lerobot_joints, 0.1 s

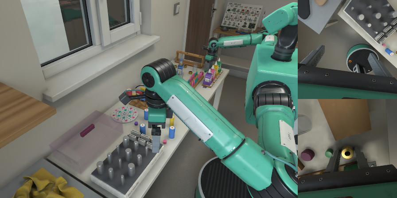R joints 101 99 -112 108 -94 80 -152, 396 -604 15, 0 1 -100, -31 -95 -1, 37. L joints 166 84 -137 104 -77 116 -140, 420 554 315, 1 2 -100, 35 -94 -1, 110. Torso joints 525. Base. Camera 255 1016 783, 31 -77 -56, -93 -38 0
{"right_j1.pos": 101.3, "right_j2.pos": 98.6, "right_j3.pos": -112.1, "right_j4.pos": 107.5, "right_j5.pos": -94.3, "right_j6.pos": 79.7, "right_j7.pos": -152.3, "right_grip.pos": 34, "left_j1.pos": 165.9, "left_j2.pos": 83.8, "left_j3.pos": -137.1, "left_j4.pos": 103.7, "left_j5.pos": -77.3, "left_j6.pos": 115.7, "left_j7.pos": -140.3, "left_grip.pos": 100, "t1.pos": 525.1, "forward.pos": 0.0, "left.pos": 0.0, "turn_left.pos": 0.0}

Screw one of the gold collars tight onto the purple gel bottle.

{"right_j1.pos": 101.3, "right_j2.pos": 98.6, "right_j3.pos": -112.0, "right_j4.pos": 107.5, "right_j5.pos": -94.2, "right_j6.pos": 79.8, "right_j7.pos": -152.3, "right_grip.pos": 0, "left_j1.pos": 165.9, "left_j2.pos": 83.8, "left_j3.pos": -137.1, "left_j4.pos": 103.7, "left_j5.pos": -77.3, "left_j6.pos": 115.7, "left_j7.pos": -140.3, "left_grip.pos": 100, "t1.pos": 525.0, "forward.pos": 0.0, "left.pos": -0.1, "turn_left.pos": 0.0}
